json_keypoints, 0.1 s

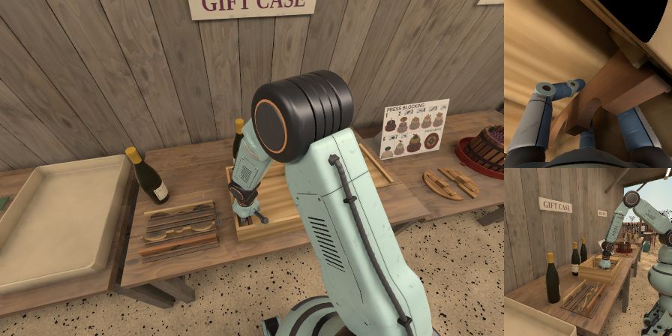R 417 150 847, 12 -2 -99, -11 99 -3, 2, tips 0 -13 144, 3 2 144, -9 2 143. Base. Camera 46 196 1563, 65 -12 -75, -18 -98 0
{"arm": {"points": [403.2, 152.8, 966.1, 418.6, 139.5, 847.3, 416.1, 161.3, 846.6], "thumb": [0.0, -13.3, 143.8], "index": [3.5, 2.3, 144.0], "middle": [-9.2, 2.1, 143.1]}, "base": [0.0, 0.0, 0.000]}

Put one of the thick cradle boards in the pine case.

{"arm": {"points": [402.0, 151.9, 972.1, 418.9, 125.3, 853.7, 413.5, 173.9, 852.1], "thumb": [0.0, -23.3, 146.8], "index": [19.5, 12.3, 146.0], "middle": [-19.2, 11.1, 146.1]}, "base": [0.0, -0.1, 0.000]}
